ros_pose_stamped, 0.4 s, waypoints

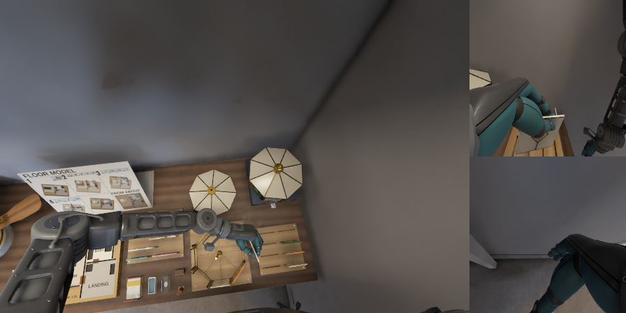R -157 -222 627, 22 31 -93, -50 -78 -38, 96, tips 15 -12 123, 21 106 124, 4 106 125, -13 107 122. L 136 -70 981, -72 -32 -62, -27 95 -17, 0, tips 16 -40 124, 21 -53 126, 5 -52 124, -13 -51 121. Base. Head -7 69. Camera 215 -7 1740, 36 -4 -93, -12 -99 0
right_pose: {position: {x: -0.1571, y: -0.2220, z: 0.6269}, orientation: {x: -0.942, y: 0.276, z: -0.065, w: 0.181}}
right_gripper: {position: 0.0960}
right_thumb: {thumb_x: 0.0150, thumb_y: -0.0121, thumb_z: 0.1231}
right_index: {index_x: 0.0211, index_y: 0.1057, index_z: 0.1242}
right_middle: {middle_x: 0.0040, middle_y: 0.1064, middle_z: 0.1253}
right_ring: {ring_x: -0.0125, ring_y: 0.1067, ring_z: 0.1216}
left_pose: {position: {x: 0.1362, y: -0.0704, z: 0.9807}, orientation: {x: 0.088, y: -0.895, z: 0.136, w: 0.415}}
left_gripper: {position: 0.0000}
left_thumb: {thumb_x: 0.0160, thumb_y: -0.0399, thumb_z: 0.1237}
left_index: {index_x: 0.0210, index_y: -0.0530, index_z: 0.1257}
left_middle: {middle_x: 0.0051, middle_y: -0.0524, middle_z: 0.1243}
left_ring: {ring_x: -0.0125, ring_y: -0.0509, ring_z: 0.1210}
base: {forward: 0.0000, left: 0.0000, turn_left: 0.000}
head: {pan: -0.118, tilt: 1.200}

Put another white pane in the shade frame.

right_pose: {position: {x: -0.1567, y: -0.2220, z: 0.6268}, orientation: {x: -0.942, y: 0.276, z: -0.065, w: 0.181}}
right_thumb: {thumb_x: 0.0149, thumb_y: -0.0120, thumb_z: 0.1231}
right_index: {index_x: 0.0211, index_y: 0.1056, index_z: 0.1243}
right_middle: {middle_x: 0.0039, middle_y: 0.1063, middle_z: 0.1253}
right_ring: {ring_x: -0.0126, ring_y: 0.1067, ring_z: 0.1216}
left_pose: {position: {x: 0.1245, y: -0.0333, z: 0.9739}, orientation: {x: -0.045, y: -0.901, z: 0.090, w: 0.423}}
left_thumb: {thumb_x: 0.0191, thumb_y: -0.0734, thumb_z: 0.1058}
left_index: {index_x: 0.0193, index_y: -0.0290, index_z: 0.1137}
left_middle: {middle_x: 0.0051, middle_y: -0.0453, middle_z: 0.1208}
left_ring: {ring_x: -0.0118, ring_y: -0.0468, ring_z: 0.1190}
base: {forward: 0.0000, left: 0.0001, turn_left: 0.000}
